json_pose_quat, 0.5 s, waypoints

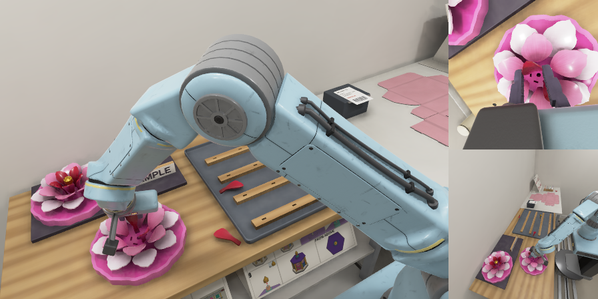R 541 406 80, 45 2 -89, -22 -97 -13, 29. Base. Camera -27 386 615, 74 -32 -59, -45 -89 -8
{"arm": {"position": [0.541, 0.406, 0.080], "rotation": [0.039, -0.965, 0.123, -0.227], "gripper": 0.029}, "base": [0.000, 0.000, 0.000]}

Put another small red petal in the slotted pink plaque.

{"arm": {"position": [0.541, 0.406, 0.067], "gripper": 0.021}}
